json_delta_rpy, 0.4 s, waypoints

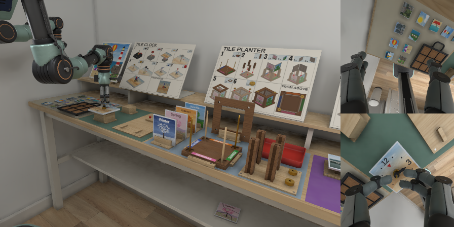R 426 -257 912, 0 0 -100, -87 -49 0, 17, tips 0 -19 130, 12 20 132, -12 11 128. L 625 161 1045, 0 0 -100, 0 -100 0, 126, tips 0 75 145, 12 -74 147, -12 -74 147. Base. Camera -519 -833 1207, 92 24 -31, 26 -96 4

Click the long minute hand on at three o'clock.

{"right": {"position": {"x": 64.1, "y": -140.2, "z": -9.7}, "rotation": {"roll": 0.4, "pitch": 0.1, "yaw": -8.8}, "grip": 0.17, "thumb": {"thumb_x": 0.0, "thumb_y": -2.0, "thumb_z": 0.3}, "index": {"index_x": 0.0, "index_y": -0.5, "index_z": -0.3}, "middle": {"middle_x": 0.0, "middle_y": 7.0, "middle_z": 2.0}}, "left": {"position": {"x": 0.6, "y": -1.2, "z": -0.2}, "rotation": {"roll": 0.1, "pitch": 0.0, "yaw": 0.0}}, "base": {"forward": 0.1, "left": 0.1, "turn_left": 0.0}}
